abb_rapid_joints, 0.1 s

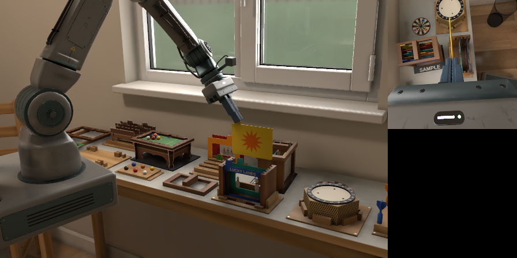R joints 5 27 0 111 125 -42 112, 560 -168 240, 16 -56 -81, -96 -27 -1, 1. Torso joints 535. Base. Camera -315 -993 578, 62 73 -29, 75 -66 -3
MoveAbsJ [5.2,26.9,0.0,111.4,125.2,-41.6,111.6], vmax, fine, tool0;
g_MoveTo 0.8;
Set_torso [535.1];
Set_base [0.0,0.0,0.0];

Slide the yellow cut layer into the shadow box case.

MoveAbsJ [4.4,28.9,-0.9,111.9,123.4,-40.4,114.2], vmax, fine, tool0;
g_MoveTo 0.0;
Set_base [-0.1,0.0,0.0];
